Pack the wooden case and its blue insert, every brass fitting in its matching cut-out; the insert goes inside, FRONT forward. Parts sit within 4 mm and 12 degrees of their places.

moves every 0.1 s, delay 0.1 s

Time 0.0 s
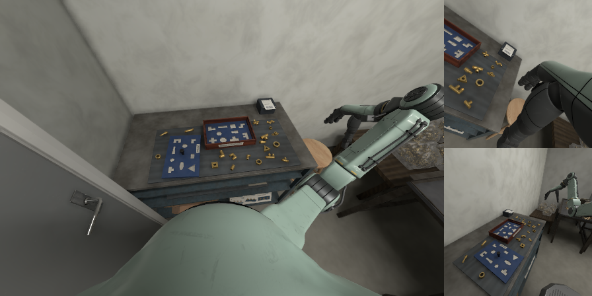C553 R623612358500600500497500600115t519487648i527625649m505626650r484626645e578614294

hold
R500503500
R500509500e500509500
R500516500e501517500
R500518500e501519501
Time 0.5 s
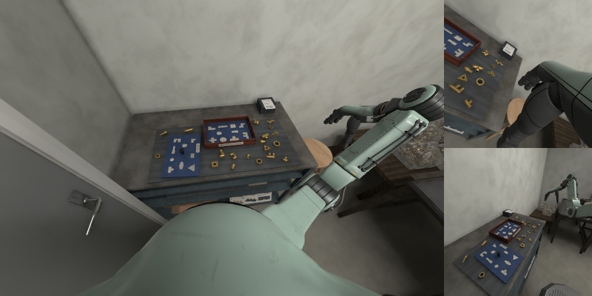C553 R623613359500600500497500600115t519487648i527625649m505626650r484626645e578614294

R500512500e500513500
R499505500
hold
hold
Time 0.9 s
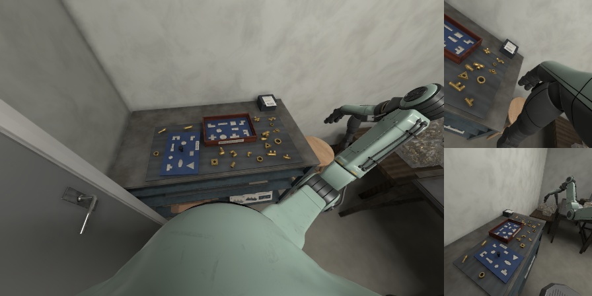C553 R623612359500600500497500600115t519487648i527625649m505626650r484626645e578614294

R500500500
hold
hold
Ri498500500m500490500r500497500
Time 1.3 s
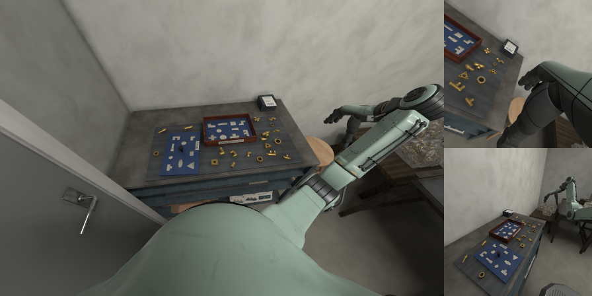C553 R623613358500600500497500600115t519487648i527625649m505626650r484626645e577614294

Ri496500500m500464493r500471500
Ri494500499m501438469r501436480
Ri494500499m502443451r502432450
Rm504467451r503457443
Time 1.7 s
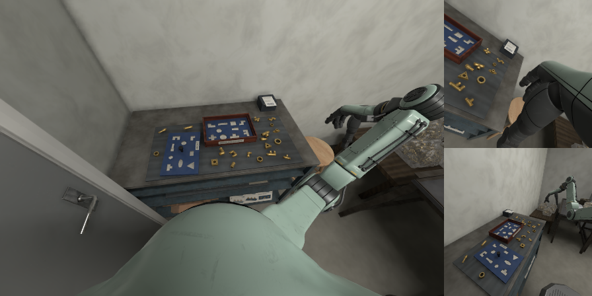C553 R623613358500600500497500600088t519487647i521625648m506563619r485561623e577614294

Rr502486460
hold
Rm500500496r500499493
Rt500501500i500492502r500501495
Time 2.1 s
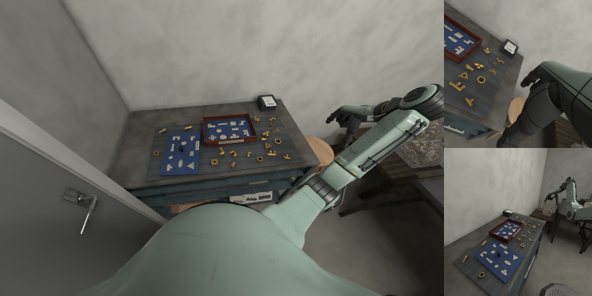C553 R623613358500600500497500600082t519487648i519625648m508552591r487547583e577614294

R496500505502503500500t500504501i500489502r500501497
R491500512503506500500t500508501i500487501
R482500524501508500500t500510501i500489500
R473500536498510500500t500511500i500490500
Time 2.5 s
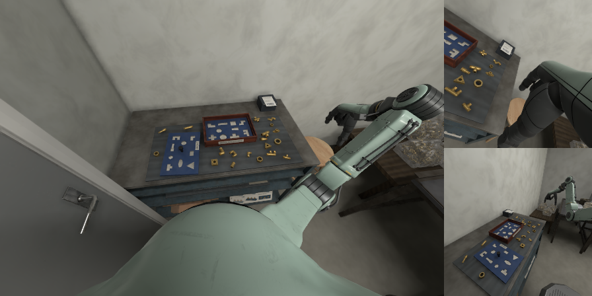C553 R619613364500600502505498600067t520495649i519610650m508553589r487548580e574617297

R469500543499511500500t500510500i500490500
R468500544500513499500t500510500i500489500
R468504542501514499500t500510500i500495500
R469509541501513500500t500511500i500495500
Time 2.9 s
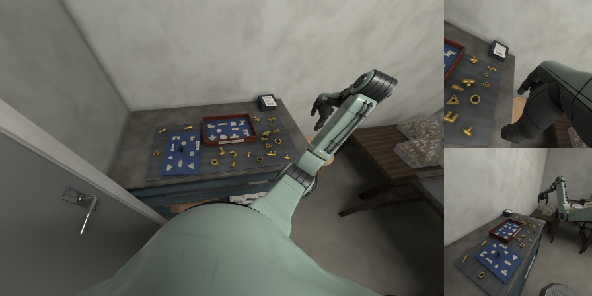C553 R605613383500600501524499597048t520508649i519598650m508553589r487548580e562618308

R473522536501511500500t500501500
R478535530501509499500t500511500i501485499m500500498r500500498
R484545523501507499500t500501500i500499500m500499500r500500499
R488549516501505500500t500504500m500500501r500500501
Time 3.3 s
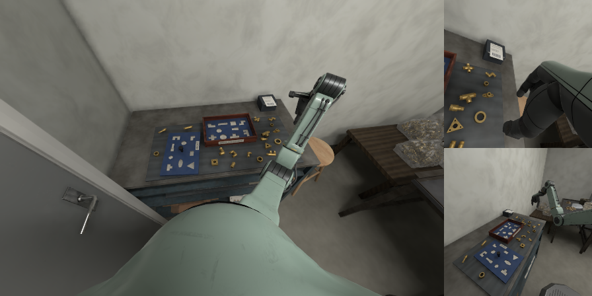C553 R595627397501600502538498592034t520517649i520588650m508553588r487548579e550625312

R492552510501504500500r500500501
R494554507
R497555505500501499500
R498554503500501499500
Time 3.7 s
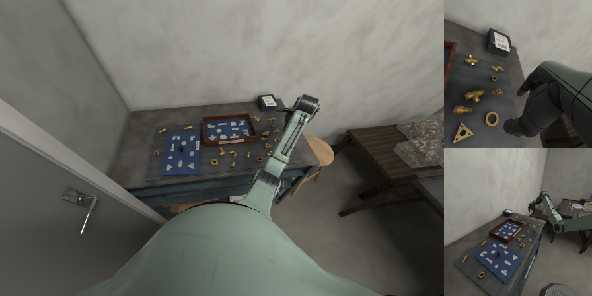C553 R592651401501600502542498591037t520517649i519594650m508553590r487548580e543635307

R498548501501501500500
R499538500
R500522500
R500507500
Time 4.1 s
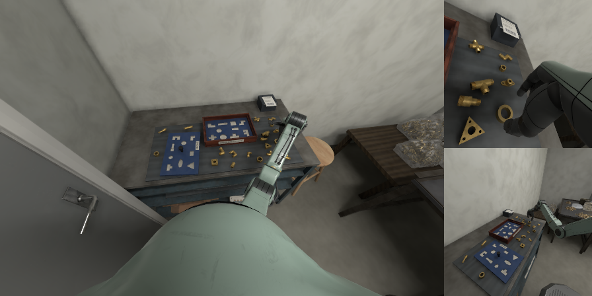C553 R592667401501600502543498590037t520517649i519594650m508553590r487548580e540640302

hold
R500500499
hold
hold
R500511500t500504500i500497500
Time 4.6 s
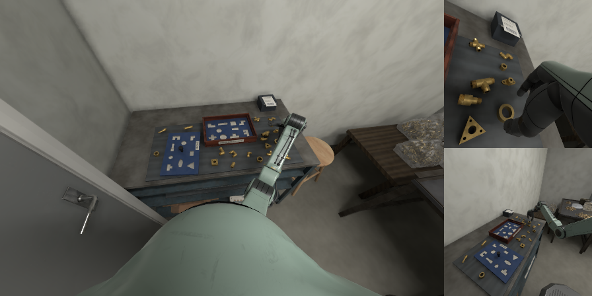C553 R592667401501600503543497590037t520517649i519594650m508553590r487548580e540640302

R500521499t500506500i500495500
R500522499t500506500i500495500
R500516500500500499500t500505500i500495500
R500511500t500504500i500495500
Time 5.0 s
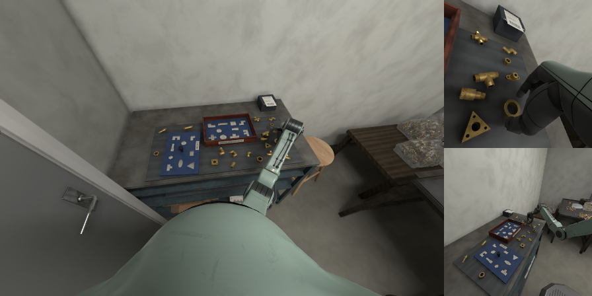C553 R592676401501600502543498590028t520523649i520589650m508553590r487548580e538642300

R500507500t500504500i500495500
Rt500504500i500495500
Rt500505500i500495500
Rt500500499i501495500
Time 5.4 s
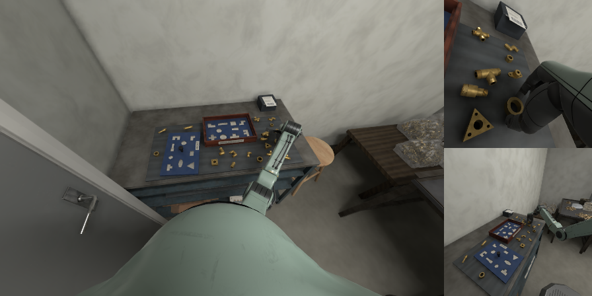C553 R592678401501600502543497590022t520527649i520584650m508553590r487548580e538642300

Rt500504499i501496499m500500499r500500499
Rt500510498i501491498m500500496r500500497
Rt501515497i501489497r500500496
Rm500500496
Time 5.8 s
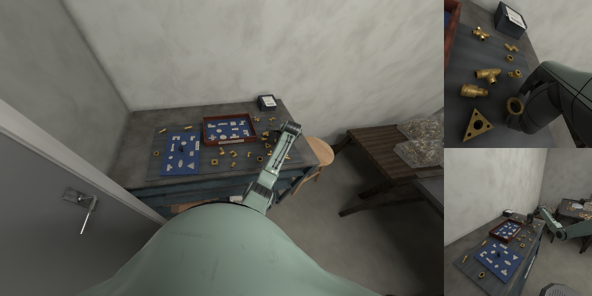C553 R592678401501600502543497590021t520528649i520583650m508553587r487548577e538642300

Ri501488497m500500496r500500497
R500497500m500500496r500500497
R500494500m500500496r500500497
R499490500m500500496r500501497
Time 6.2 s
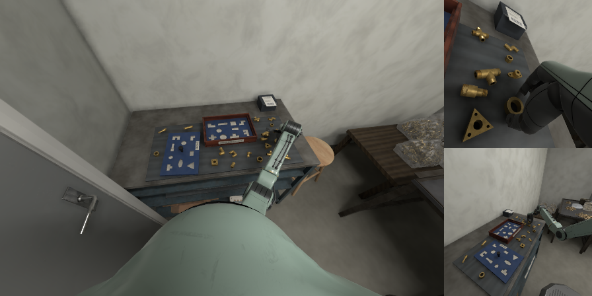C553 R592677401501600502543497590020t520528648i520583650m508553582r487549573e538642300

R498485500m500500496r500501497
R494476501500501500500
R488470501m500501497r500501497
R474470502
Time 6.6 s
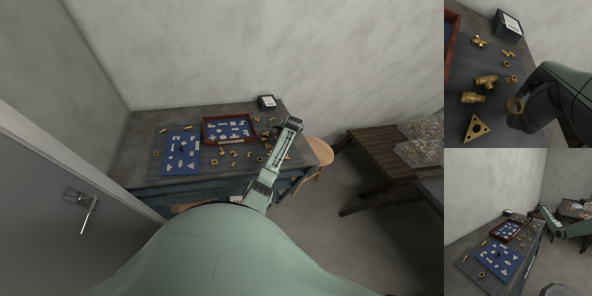C553 R589667401502600503544497590021t520528648i520583650m508553577r487550570e538641302

R460475504499501500500
R453484505499502500500r500502498
R449493505500502501500
R448499504500502501500
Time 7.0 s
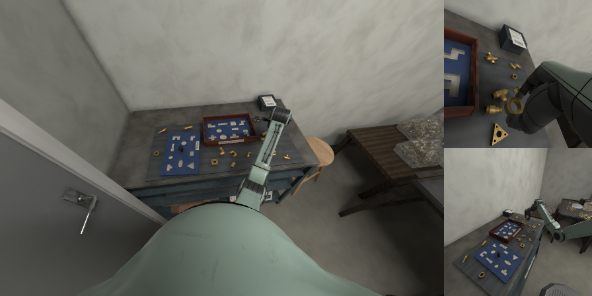C553 R570660403501600503546497589021t520528648i520583650m508554576r487552567e529644303

R449499505499502500500
R449500505499502500500
R448500505500502501500
R449500505500502501500
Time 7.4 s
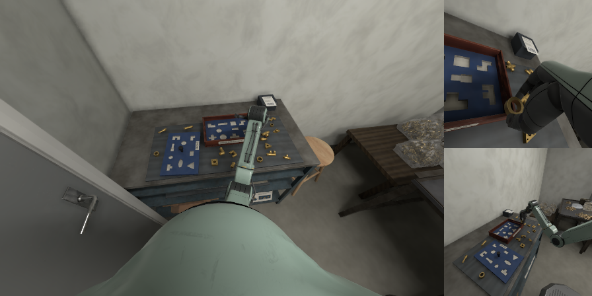C553 R547659405502600502549497587021t520528648i520583650m508554576r487552567e518646303

R449500505500502500500
R449500505500502500500
R449501504
R449504504499501501500
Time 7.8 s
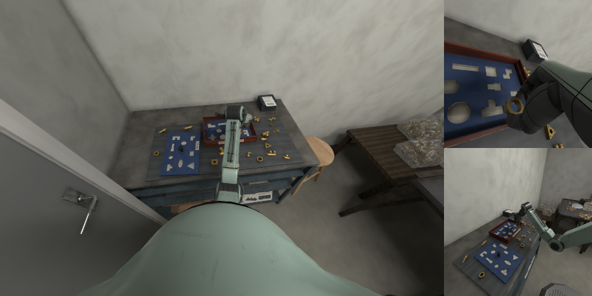C553 R524660407502600502551497586021t520528648i520583650m508554576r487552567e507647304

R452509505499502501500
R462517504
R473523503500501500500
R487521501
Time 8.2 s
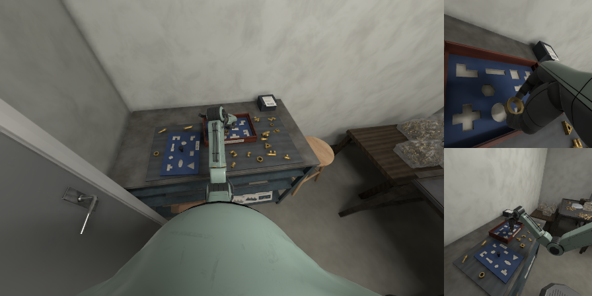C553 R507667409502600501553498584021t520528648i520583650m508554576r487552567e499648303

R496515500
R500508499
hold
hold
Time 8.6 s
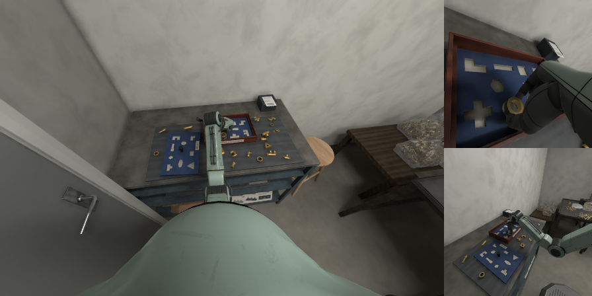C553 R506671409501600501554498584021t520528648i520583650m508554576r487552567e499649301

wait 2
R500502501501500500500t501506499i501494499
R500504501t500499500i500499500
Ri500501500
hold
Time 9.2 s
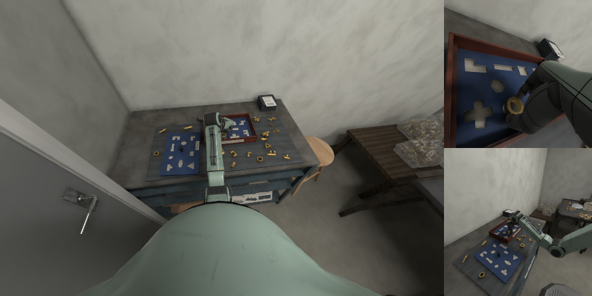C553 R506672409501600502553497584023t520527649i520584650m508554576r487552567e499649301

Rt500500499i500501500
Rt500498500i500502500m500499502r500499502
Rt500495500i500505500m500499506r500497507
Ri500505500m500498509r500497508
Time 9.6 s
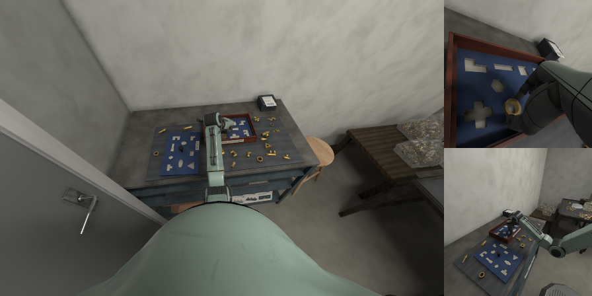C553 R506672409501600502553497584025t520526648i520586650m508553577r487551568e499649301

R500499500m500499509r500498508
R500497500m500500507r500499506
R500491499
R501484498r500500502
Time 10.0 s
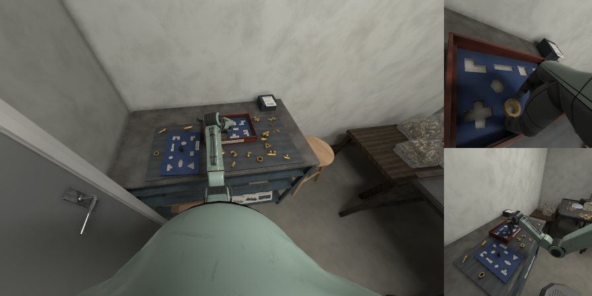C553 R506671409501600502554497584030t520522648i520590650m508552588r487548578e499649301

R508476494r500500501
R516472488m500500501
R528480479
R537492471500499500500
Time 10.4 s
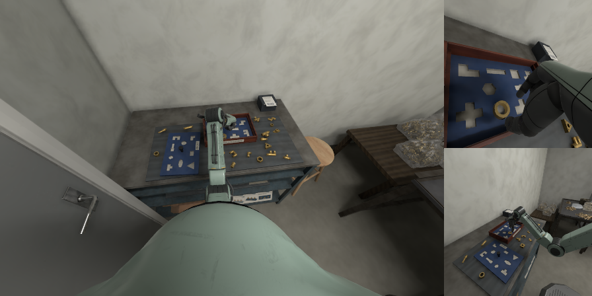C553 R511661405501600503553497584030t520522648i520590650m508552589r487548579e502649301

R541499468
R541500467
R540500468499499500500
R540501468
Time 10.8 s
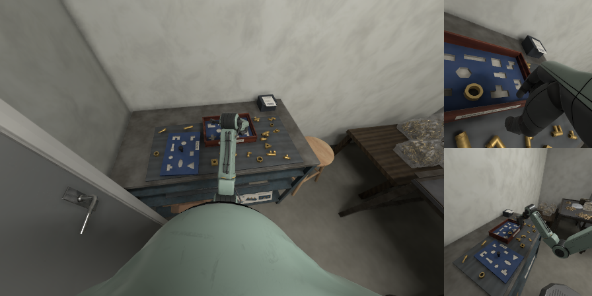C553 R531660389501600503552497585030t520522648i520590650m508552590r487548579e510655291

R541501468
R541502468
R540505469500499499500
R538509470
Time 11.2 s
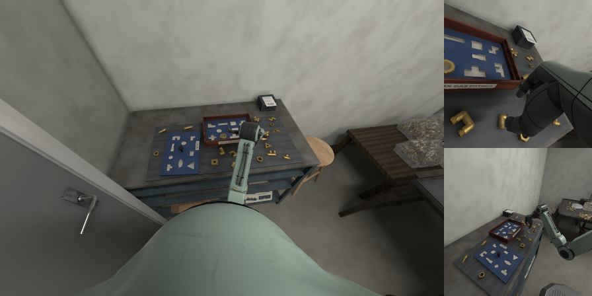C553 R547660377501600503552497586030t520522648i520590650m508552590r487548579e516658281

R530515477
R519519485499500500500
R509514493
hold
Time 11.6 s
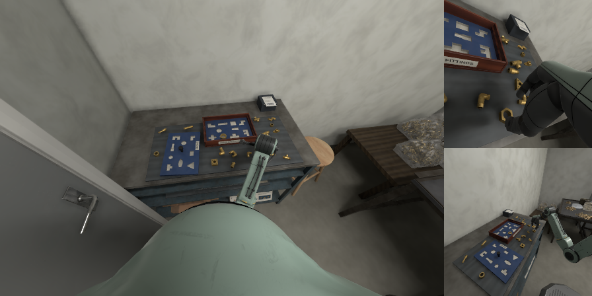C553 R558667368501600503551497586030t520522648i520590650m508552590r487548579e517661274

hold
hold
R500510500t500503500i500497500
R500520500t500504500i500495500
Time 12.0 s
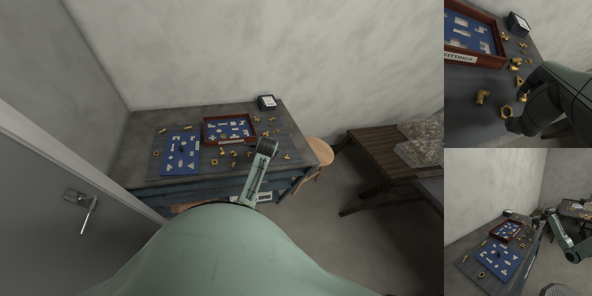C553 R558668368502600503551497586030t520522648i520590650m508552590r487548579e517661273

R499521500t500504500
R500516500t499503500i500495500
R500510500t499503500i500495500
R500506500t499503500i500495500
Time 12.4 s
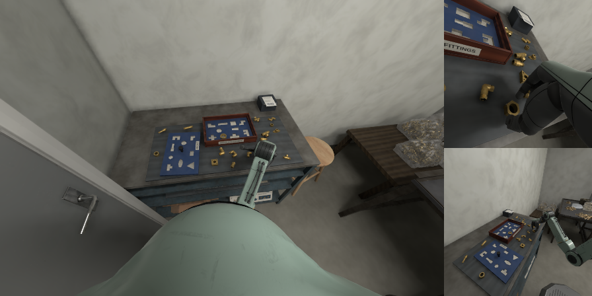C553 R558676368501600502551497586023t520527648i520584650m508552590r487548579e515662270

Rt500503500i500495500
R500501500t500503500i500495500
Rt500503500i500495500
Rt500504500i500498500
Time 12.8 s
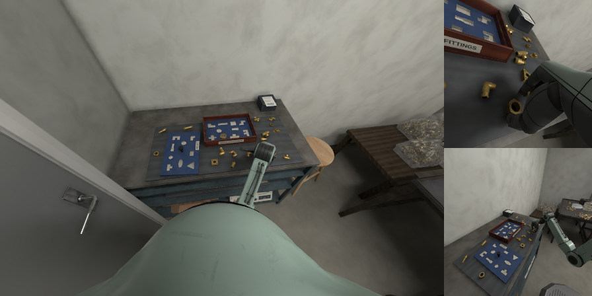C553 R558677368501600503551497586016t519530649i520578650m508552590r487548579e515662269

Rt501502500i501497499
Rt501508498i501491497m500500497r500500498
Rt501513497i502485496m500499496r500500496
R500499500t501514496
R500497500t501515496i502486496m500500496r500500496
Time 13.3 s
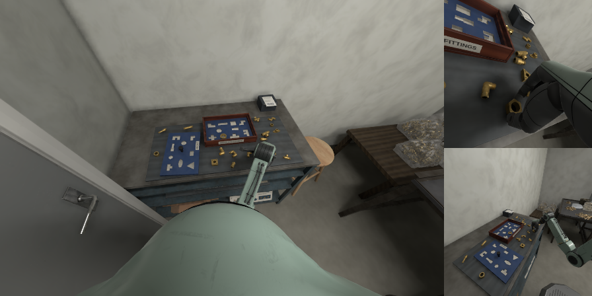C553 R558677368501600503551497586014t519531648i521576650m508552587r487548577e515662269

R500494500i502486496m500500496r500500497
R499489500m500500496r500500497
R498484501t501514497m500500496r500501497
R494475506500501500500
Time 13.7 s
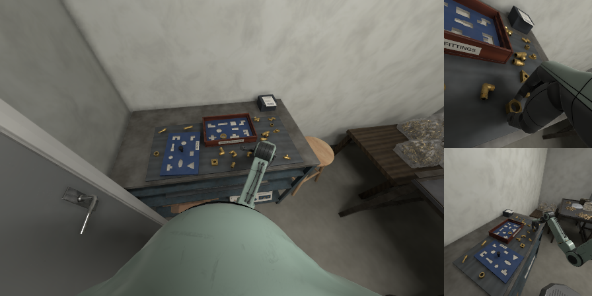C553 R558674368502600503551497586014t519531648i521577650m508552582r487548573e516661271

R488468512500502500500m500500496r500501497
R477470521499504500500
R468478530499506500500m500501497r500501497
R463487535500507500500
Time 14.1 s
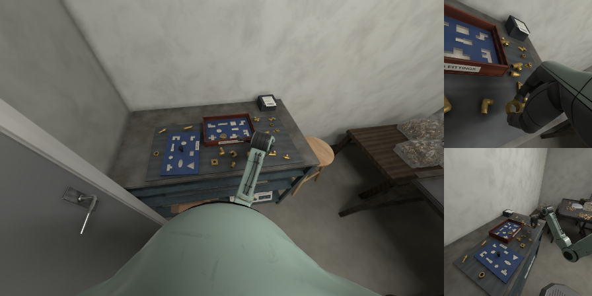C553 R550661375502600502555497584014t519531648i521576650m509552577r487550569e515657284

R461494537500507500500
R461498537500507500500m500501499r500502499
R461499536500508500500
R461500536501508500500
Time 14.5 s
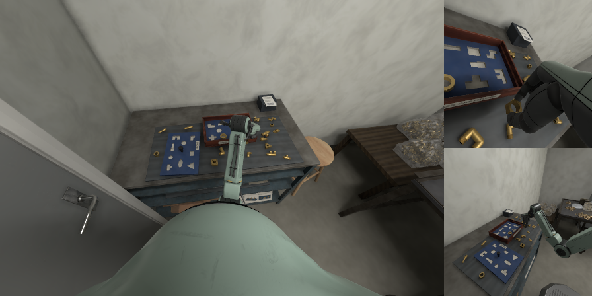C553 R533659391502600502564497577015t519531648i521577650m509553576r487552567e508652296

R460500537501507500500
R460500537500507500500
R461500536501507500500
R462503536501507500500
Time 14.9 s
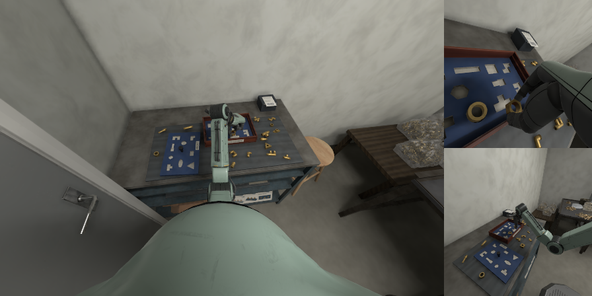C553 R516659407502600501573497568015t519531648i521576650m509554576r487552567e499643309

R463508535501507501500
R469515529501506501500
R477522521501504500500
R489522511501502500500
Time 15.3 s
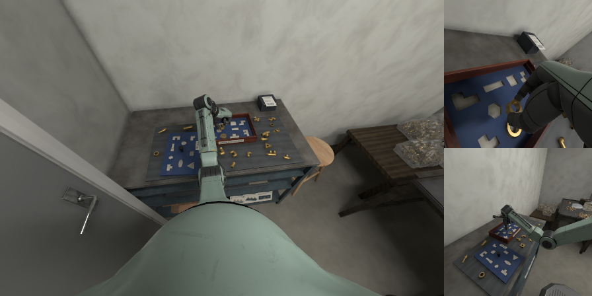C553 R501665421502600501579498561015t519531648i521576650m509554576r487552567e491634318

R497517503
R501509499
R501503499
hold
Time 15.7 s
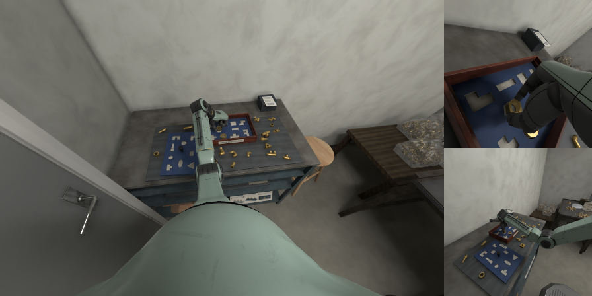C553 R499671423502600502580497560015t519531648i521576650m509554576r487552567e490634318

hold
R501503500500502500500t501507498i501493498
R501506500499503500500t499500500i500499500
Rt500499500i500501500
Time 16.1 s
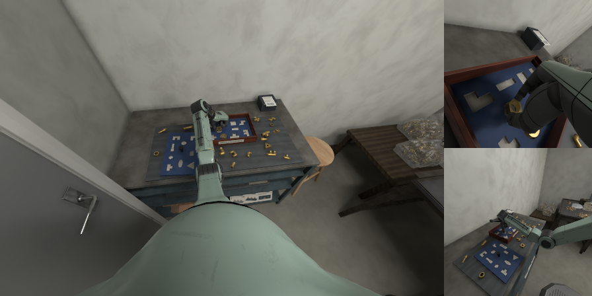C553 R499672423502600501581497558016t519530648i521577650m509554576r487552567e490634318

R500501500
Rt501500500i500501500
Rt500499500i500501500
Rt500495500i499506500m500499503r500499502
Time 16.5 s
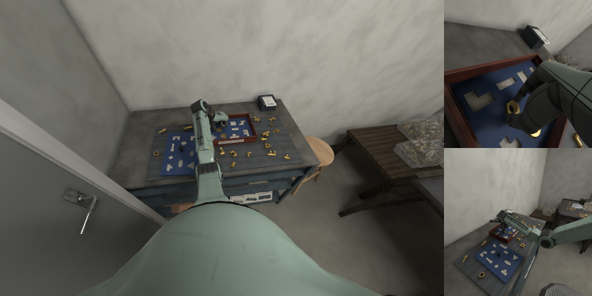C553 R499672423502600501582497558018t519529648i520579650m509554576r487552567e490633319

Rt500492500i499510500m500499507r500498506
R500499500t500490500i499512500m500500507
R500497500t500489500i499512500m499500507r500499506
R500491500t500489500i500511500m499500507r500499506
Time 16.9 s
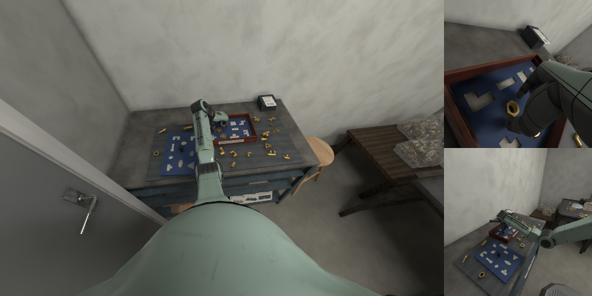C553 R499672423502600501582497558035t519519648i519592650m508553583r487550573e490633319

R503485500t500489500i500511500r500499506
R513478499499501499500t500493500m500500503r500499504
R525475499t500497500m500500502
R537480499498502499500
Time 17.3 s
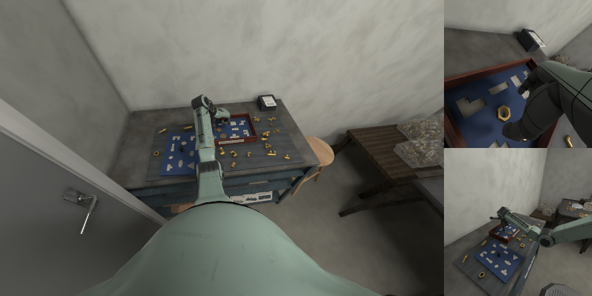C553 R505663423503600500582497557050t519509648i519602650m508553589r487549579e493632320

R545489498497503498500t500501500
R549495497496503498500
R550498497496502498500
R550499498496502498500
